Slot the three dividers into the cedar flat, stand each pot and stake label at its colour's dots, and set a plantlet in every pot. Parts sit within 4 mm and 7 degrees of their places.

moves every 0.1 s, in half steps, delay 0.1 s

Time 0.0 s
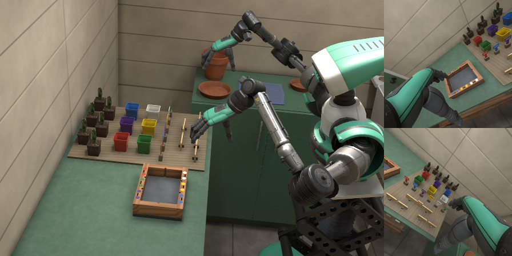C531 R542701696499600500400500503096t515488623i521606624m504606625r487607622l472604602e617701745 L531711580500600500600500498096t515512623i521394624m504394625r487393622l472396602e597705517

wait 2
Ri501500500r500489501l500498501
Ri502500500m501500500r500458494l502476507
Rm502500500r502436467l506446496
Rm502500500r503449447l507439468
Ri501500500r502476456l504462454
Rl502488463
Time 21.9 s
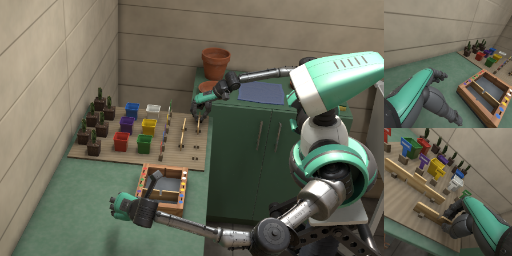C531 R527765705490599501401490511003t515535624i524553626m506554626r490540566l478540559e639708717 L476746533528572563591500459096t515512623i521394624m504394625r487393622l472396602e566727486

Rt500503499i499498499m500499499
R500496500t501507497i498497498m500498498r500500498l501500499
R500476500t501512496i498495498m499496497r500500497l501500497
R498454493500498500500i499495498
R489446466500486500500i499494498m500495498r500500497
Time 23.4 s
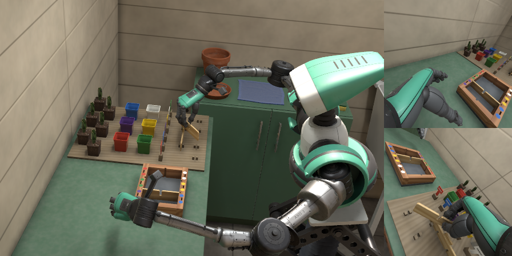C531 R511746659493600494413491452001t515537624i524552626m507553625r490541557l479541552e609714717 L476746533528572563591500459096t515512623i521394624m504394625r487393622l472396602e566727486

R468488406498464499500
R468490404498462499500
R468490404498462499500r500502499
R469492407498464499500
R468492406498464501500
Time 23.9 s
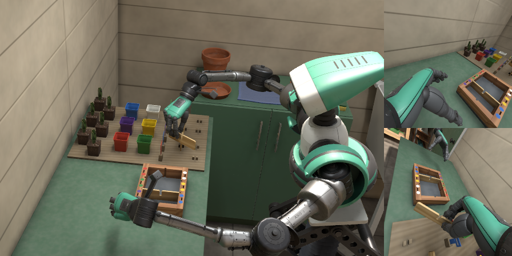C531 R502743634498600491435492425001t515537624i524552626m507553625r490542556l478542551e586716707 L476746533528572563591500459096t515512623i521394624m504394625r487393622l472396602e566727486

R468494404498462501500e423500431
R468498404500462500500e428496422
R468500404500464500500e431500413
R468502404498464499500e437500406
R469510407498464499500
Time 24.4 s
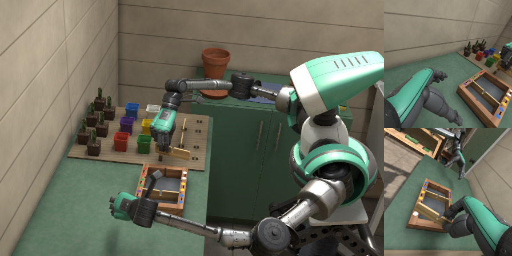C531 R492743605502599490468491406001t515537624i524552626m507553625r490543556l478542551e562716682 L476746533528572563591500459096t515512623i521394624m504394625r487393622l472396602e566727486

R468516411498464499500
R479530434500474500500
R488540461499486502500
R495528486
hold
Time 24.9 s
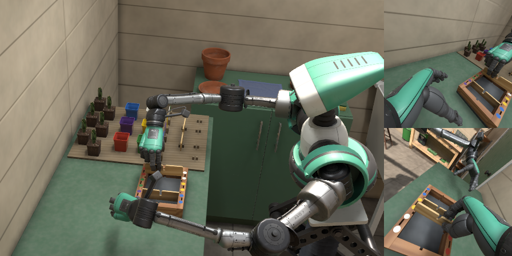C531 R487750590505599490488491401001t515537624i524552626m507553625r490543556l478542551e554718664 L476746533528572563591500459096t515512623i521394624m504394625r487393622l472396602e566728486

R499500502500500500500
R500500500
hold
R500500500
R500506500
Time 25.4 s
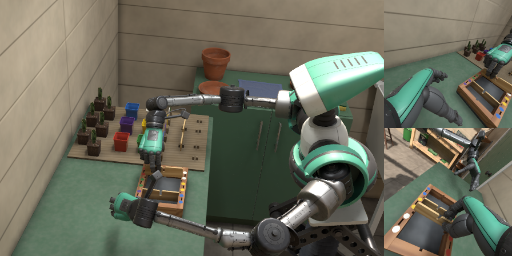C531 R487751590505599490488491401001t515537624i524552626m507553625r490543556l478542551e554719663 L476746533528572563591500459096t515512623i521394624m504394625r487393622l472396602e566728486

R500514500500498500500
R501516498
R501516498
R500514500
R499514502
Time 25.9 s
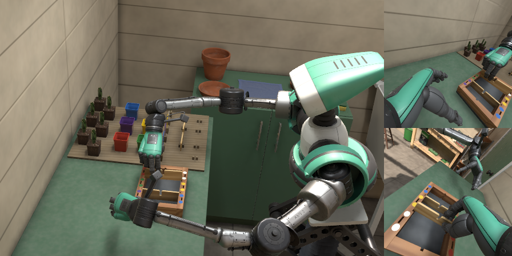C531 R487754590505599490489491401001t515537624i524552626m507553625r490543556l478542551e554720662 L476746533528572563591500459096t515512623i521394624m504394625r487393622l472396602e566728486

hold
R500502500
hold
hold
R502500501498498506500t500511496i499496498m499496498
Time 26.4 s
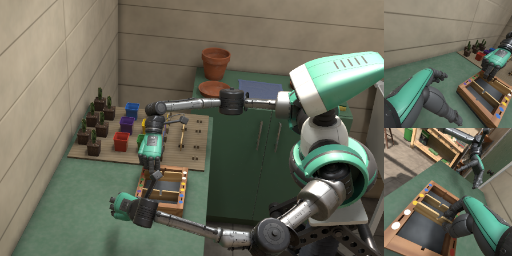C531 R487756590505599490489491401001t515537624i524552626m507553625r490543556l478542551e554721662 L476746533528572563591500459096t515512623i521394624m504394625r487393622l472396602e566728486

R504504499498498508500
R502516501498498506500
R500528500
R500536500e503510503
R501536498
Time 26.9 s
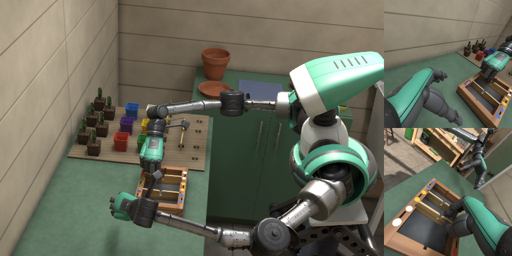C531 R487760590501599489491490401001t515537624i524553625m506553625r490543556l478542551e555724664 L476746533528572563591500459096t515512623i521394624m504394625r487393622l472396602e566728486

R500522500
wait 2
R500500500t501508498i499496499m500496499
R500498500t500503499i500499499m500499499
Rt500499500i500501500m500501500
Rt500499500
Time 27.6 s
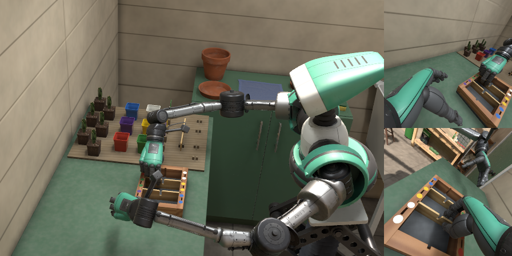C531 R487764590501599489491489401002t515536624i524553625m506553625r490543556l478542551e555725664 L476746533528572563591500459096t515512623i521394624m504394625r487393622l472396602e566727486

Rt500498500i500502500m500502500
R501494498t500498500i500503500m500503500
R501474498t500494500i500507500m500507500r500499501l500499501
R501452502500502500500t500490500i500512500m500512500r500499502l500500503
R507448521500512500500t500492500r500498506l500499504
R511458542500522500500t500497500r500499504l501497504
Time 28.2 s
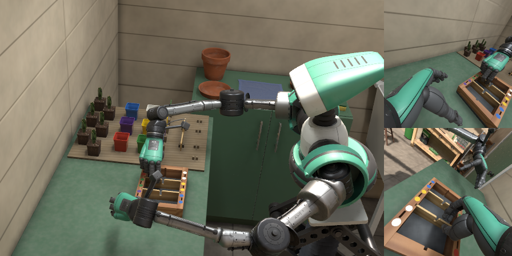C531 R487759590501599489490489401016t515530624i524561625m506561625r490542557l478541552e555723665 L476746533528572563591500459096t515512623i521394624m504394625r487393622l472396602e566727486

R515468560500530500500r500497504l501498505
R518478569500536500500r500499505l500500503e537486585
R520484572500538500500l500500503
R520486570500540500500i499500500r500501503
R520490570500540500500
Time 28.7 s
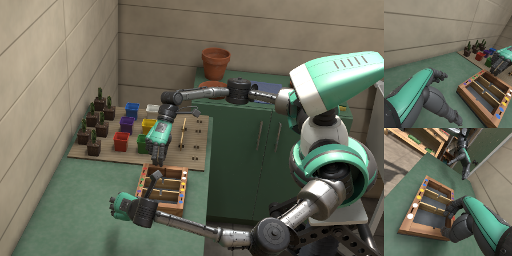C531 R491751605497599490463489408025t515527624i524567625m506567625r490540565l478540558e563720684 L476746533528572563591500459096t515512623i521394624m504394625r487393622l472396602e566727486

R518492571500538500500
R518492571501538498500
R518492571501538498500
R518492571502538501500e552484545
R518492569502538501500e551484541
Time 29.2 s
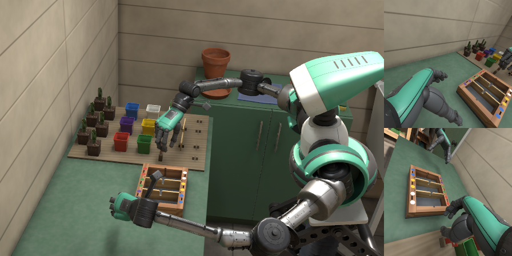C531 R496748626493599492430489430025t515527624i523567625m506567625r490540566l478539559e580717703 L476746533528572563591500459096t515512623i521394624m504394625r487393622l472396602e566727486

R518494569500538500500e552488537
R520498572501538498500
R518496571501538498500
R518498571502538501500
R518498571502538501500
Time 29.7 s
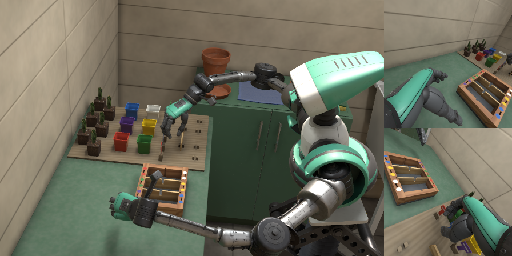C531 R501747644491599494411490456025t515527624i523567625m506567625r490540566l478539559e592715710 L476746533528572563591500459096t515512623i521394624m504394625r487393622l472396602e566727487

R518498571502538501500
R518502569501540498500
R518504569501540498500
R518506569502538501500
R516512569502536501500
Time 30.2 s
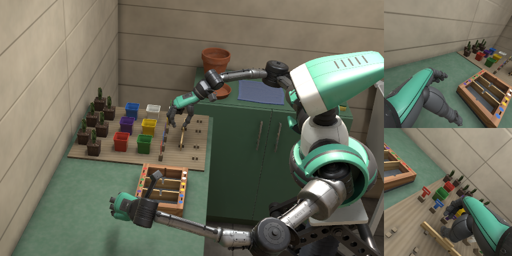C531 R507748665490599499401490495025t515527624i523567625m506567625r490540566l478539559e607714716 L476746533528572563591500459096t515512623i521394624m504394625r487393622l472396602e566727487

R514522554500530500500
R510528538500520500500
R505520518502510501500
hold
R500502500
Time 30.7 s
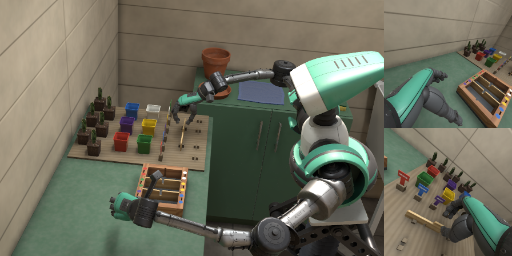C531 R509752676489599501402489514025t515527624i523567625m506567625r490540566l478539559e612714717 L476746533528572563591500459096t515512623i521394624m504394625r487393622l472396602e566727487

hold
hold
hold
R502510499t500504500i500496500m500495500
R502522499
R502528499t500504500i500496500m500495500
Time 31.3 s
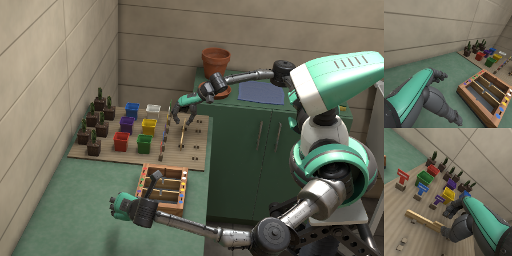C531 R510754676489599502402489514024t515527624i523566625m506566625r490540566l478539559e611714717 L476746533528572563591500459096t515512623i521394624m504394625r487393622l472396602e566727487

R501528498t500503500i500495500m500495500
R500522500t500503500m500495500
R500514500t500503500i500495500m500495500
Rt500504500i500495500m500495500
Ri500495500m500495500
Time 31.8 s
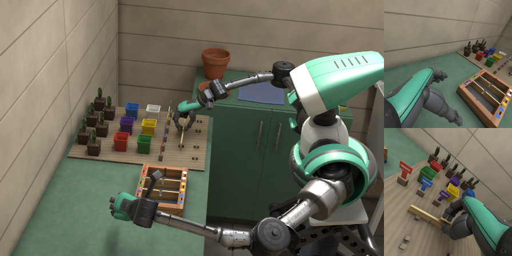C531 R510760675489599502402489514010t515533624i523559625m506558625r490540566l478539559e612715717 L476746533528572563591500459096t515512623i521394624m504394625r487393622l472396602e566727487

Rt500504500i500495500m500495500
Rt500504500i500495500m500495500
Rt500502499i500499499m500499499
R502496501t501506498i499498499m500497498r500500499l501500499
R502476501t501511496i499497498m500496497r500500497l501500497
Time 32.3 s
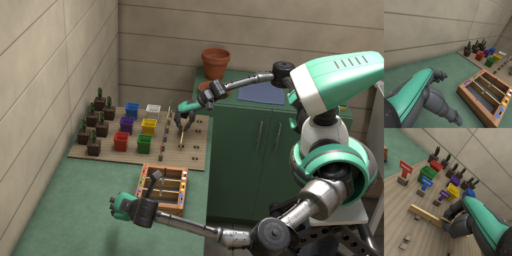C531 R510760675489599502402489514002t515535625i524553626m506553626r490540566l478539559e612715717 L476746533528572563591500459096t515512623i521394624m504394625r487393622l472396602e566727487

R499454496
R493448465t501511497i499495498m499494497r500500497
R487456432t501510497r500500497l501501498e445494487
R482464408499500498500l501501498
R480470397r500500497l500501498
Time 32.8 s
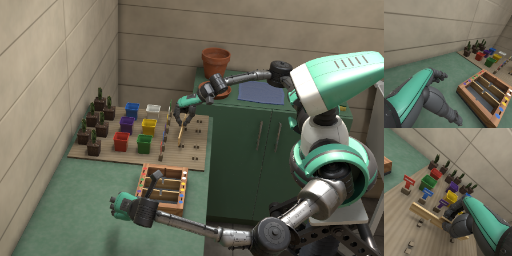C531 R509751668489599501402489514001t515537624i523553625m506553625r490540562l479539556e606714716 L476746533528572563591500459096t515512623i521394624m504394625r487393622l472396602e566727487

R481478393
R483480396r500501497l500500498
R481480395499500502500e417492448
R481482393l500501498e417490438
R481486393r499501498e423492433
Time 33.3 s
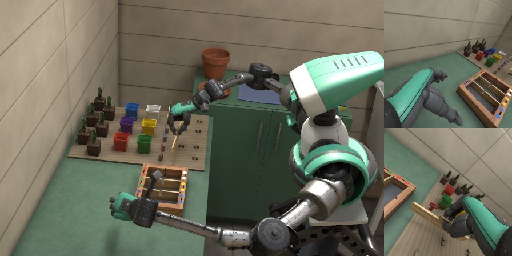C531 R503744640490599500402490514001t515537624i523553625m506553625r490541558l479540553e583713705 L476746533528572563591500459096t515512623i521394624m504394625r487393622l472396602e566727486

R481486393498500501500e429492427
R481488393e434490422
R481490393t500510497r500502499l500501499e440490417
R481492393e446492411
R479494393e453490406
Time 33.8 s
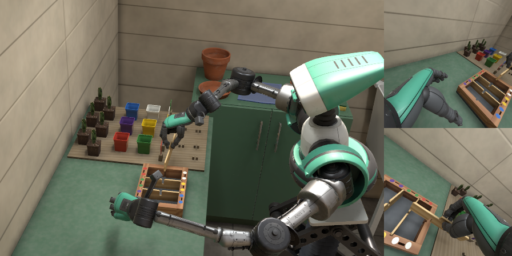C531 R497741612490599499402490515001t515537624i523553625m506553625r490542556l478542551e563711685 L476746533528572563591500459096t515512623i521394624m504394625r487393622l472396602e566727486

R481498393498500499500e461492406
R484504398e469498409
R488518424498498501500e481506433
R492530454
R497522481
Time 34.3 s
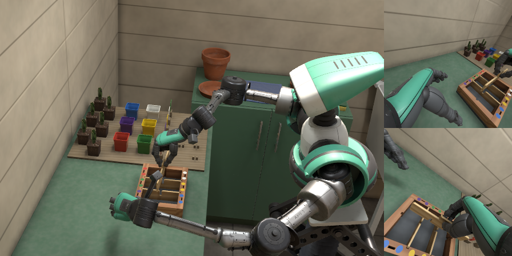C531 R492743584491600498401491514001t515537624i523553625m506553625r490543556l478542551e553710659 L476746533528572563591500459096t515512623i521394624m504394625r487393622l472396602e566727486

hold
hold
hold
R502506501500496500500
R503510503498492501500
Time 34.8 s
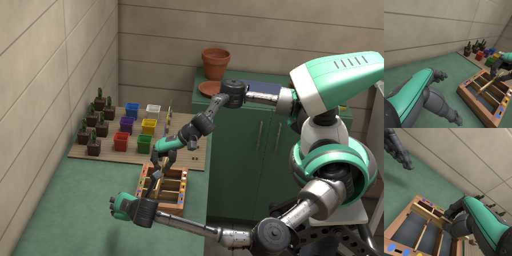C531 R492745582490600498401491514001t515537624i523553625m506553625r490543556l478542551e553711659 L476746533528572563591500459096t515512623i521394624m504394625r487393622l472396602e566727487

R505510505498492501500
R505508505498492499500
Ri499496499
hold
hold
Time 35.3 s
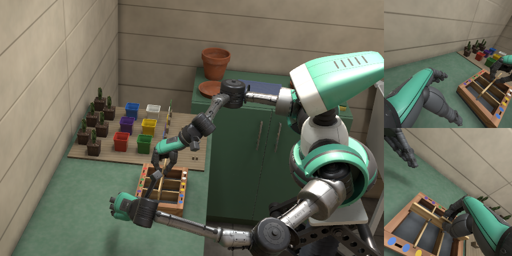C531 R493748583490599496401491508001t515537624i523553625m506553625r490543556l478542551e554713662 L476746533528572563591500459096t515512623i521394624m504394625r487393622l472396602e566727486

R502500499
R502502499
R502506499500498500500
R502512501
R501516502
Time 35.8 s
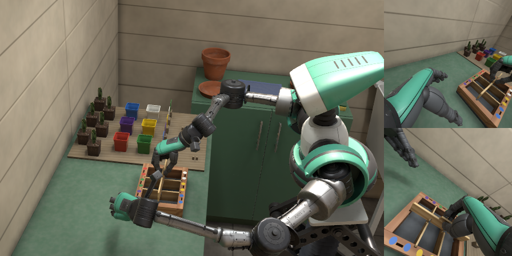C531 R493749583490599496401491507001t515537624i523553625m506553625r490543556l478542551e554714663 L476746533528572563591500459096t515512623i521394624m504394625r487393622l472396602e566727486

R501514504
R499508502
hold
hold
hold
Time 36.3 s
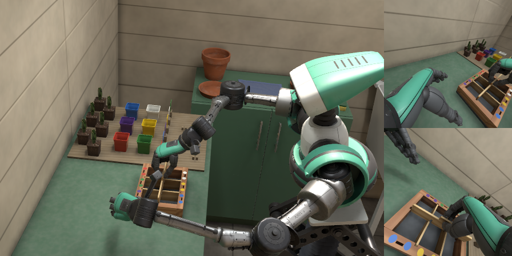C531 R493751583490599496401491507001t515537624i523553626m506553625r490543556l478542551e554715663 L476746533528572563591500459096t515512623i521394624m504394625r487393622l472396602e566727486

R502484501
R502472501
R500472500496500501500
R500480500492498500500
R499490502490498499500
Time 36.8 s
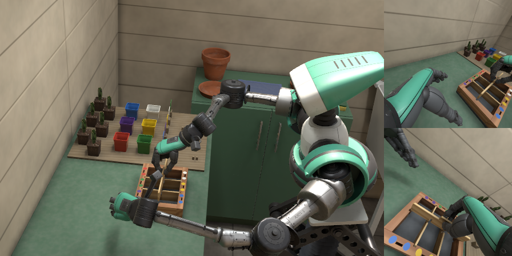C531 R493747583490599495401490507001t515537624i523553626m506553625r490543556l478542551e554713663 L476746533528572563591500459096t515512623i521394624m504394625r487393622l472396602e566727486

R499496502489498501500
R499498502487498501500
R502498501489498501500e505502518
R502500501494500500500
hold
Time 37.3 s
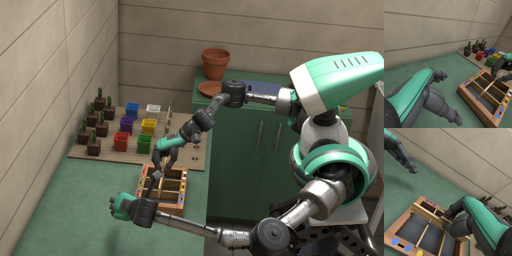C531 R493746583489598484401490506001t515537624i523553626m506553625r490543556l478542551e555715668 L476746533528572563591500459096t515512623i521394624m504394625r487393622l472396602e566727486

R500498500
hold
R500500500t499510496m500495498
R500506500506498500500
R499512498513498499500
hold
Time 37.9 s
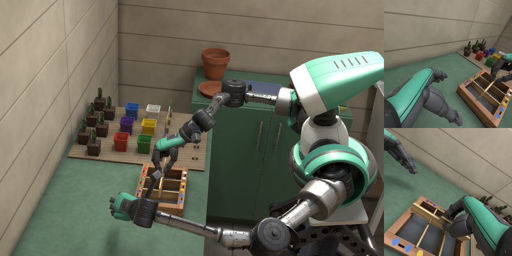C531 R493746583490598485401491506001t515537624i523553626m506553625r490543556l478542551e555715667 L476746533528572563591500459096t515512623i521394624m504394625r487393622l472396602e566727486

R500502500504500501500
hold
hold
hold
hold
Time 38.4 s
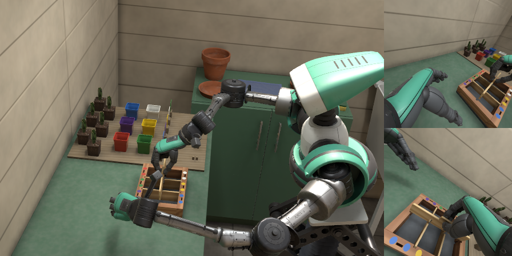C531 R492748583490599490401490505001t515537624i523553625m506553625r490543556l478542551e555714666 L476746533528572563591500459096t515512623i521394624m504394625r487393622l472396602e566727486

R502500499
R502500499
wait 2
R502500499501504502500
R502498499505506505500
R502498499503504505500
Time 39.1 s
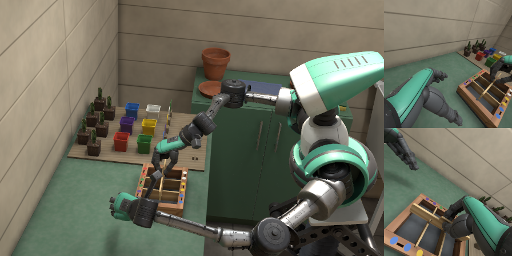C531 R493748583489599491401489507001t515537624i523553625m506553625r490543556l478542551e554714665 L476746533528572563591500459096t515512623i521394624m504394625r487393622l472396602e566727486

R500498500501502502500
hold
hold
R500500500
R500502500500502500500
R500508500
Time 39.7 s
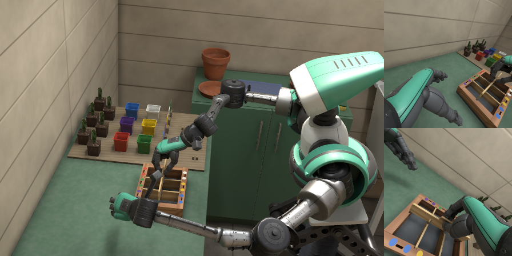C531 R493748583487599492401487508001t515537624i523553625m506553625r490543556l478542551e554714664 L476746533528572563591500459096t515512623i521394624m504394625r487393622l472396602e566727486

R499512502
R499514502
R501514502
R501510502
hold
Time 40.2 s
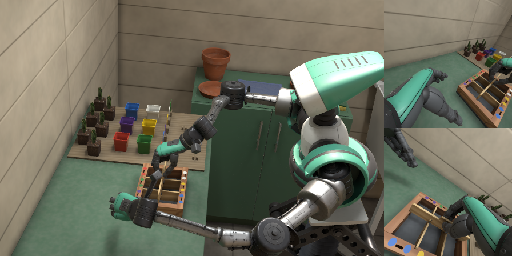C531 R493751583487599492401487509001t515537624i523553625m506553625r490543556l478542551e554715665 L476746533528572563591500459096t515512623i521394624m504394625r487393622l472396602e566727486

hold
hold
R501500498504500501500
R501504496506498502500
R503516497506498502500
R502526499
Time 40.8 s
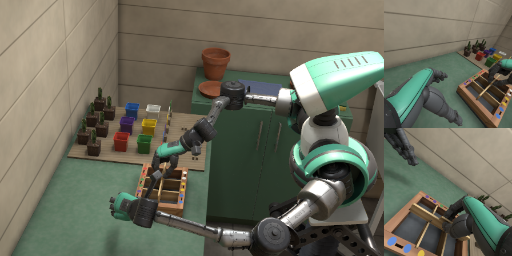C531 R493752583486599495401486508001t515537624i523553625m506553625r490543556l478542551e554716664 L476746533528572563591500459096t515512623i521394624m504394625r487393622l472396602e566727486

R500532500
R500532500e500510500
R500522500e500504500
hold
R502500501t501509497m500494497
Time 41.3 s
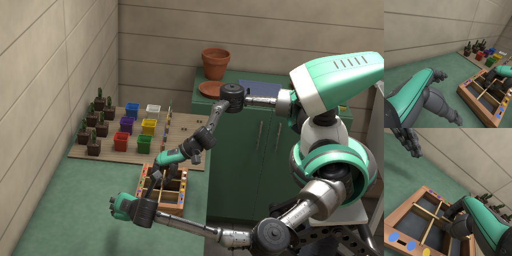C531 R492759583486599496401486508001t515537624i523553625m506553625r490543556l478542551e554718664 L476746533528572563591500459096t515512623i521394624m504394625r487393622l472396602e566727486

hold
Rt500507498i500497499m500496498
Rt500503499i500499499m499499499
R500498500t499500500i500501500m499501500
Rt500499500i500502500m500501500
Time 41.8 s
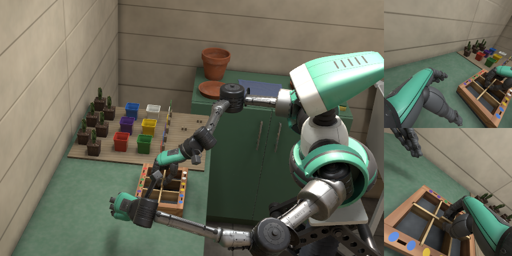C531 R493759583486599496401486508002t515537624i523554625m506554625r490543556l478542551e554718664 L476746533528572563591500459096t515512623i521394624m504394625r487393622l472396602e566727486

Rt500498500i500502500m500502500
Rt500497500i500502500m500502500
R500494500t500494500i499507500m500507500r500499501l500499501
R500474500t500490500i500512500m500512500r500499502l501498505
R501456504t500493500i500510500r500498506l500499503
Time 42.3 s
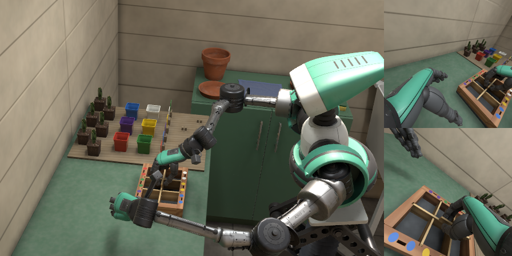C531 R493758583486599496401486508012t515532624i523559625m506559625r490543556l478542551e554718664 L476746533528572563591500459096t515512623i521394624m504394625r487393622l472396602e566727486

R497454532500502500500r500499504l501498505
R493464564501502498500r500499507l500500503
R488474590499504496500r500499505e523486566
R487480602499504496500r500499504l500500502e530486572
R486480606501504496500
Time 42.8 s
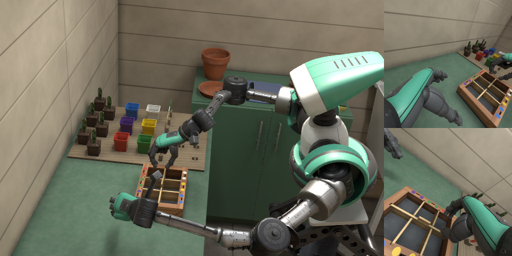C531 R491749598487599496401488510026t515526624i523567625m506567625r490540565l478540557e557714673 L476746533528572563591500459096t515512623i521394624m504394625r487393622l472396602e566727486

R486482606501504496500r500500501
R486484606501504496500l501500501
R486484606501504496500
R486484606501504496500l500499501e540490552
R488484606501504496500l500499501e541488548
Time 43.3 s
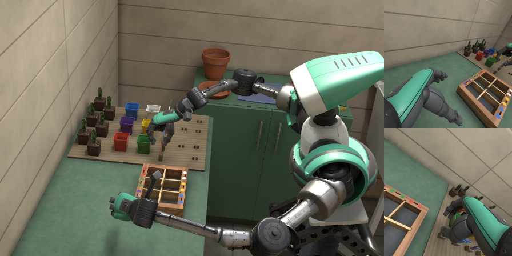C531 R487744629491600497401491514026t515526624i523567625m506567625r490540566l479540559e570713693 L476746533528572563591500459096t515512623i521394624m504394625r487393622l472396602e566727486

R486484604501504496500e540494542
R486484606501504496500e539496538
R486486606503504497500e537496533
R486488606502506499500e532498527
R486486606501504498500e532496525
